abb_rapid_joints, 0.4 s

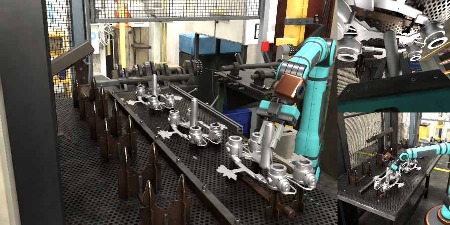R joints -84 -5 99 -8 49 14, 161 674 1057, 17 58 -80, -96 29 0, 30. Camera 33 1710 1480, 37 -87 -31, -92 -40 1
MoveAbsJ [-83.6,-4.8,99.4,-8.1,49.1,13.7], vmax, fine, tool0;
g_MoveTo 29.9;

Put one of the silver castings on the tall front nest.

MoveAbsJ [-83.6,-4.8,96.3,-7.8,51.9,13.2], vmax, fine, tool0;
g_MoveTo 0.4;
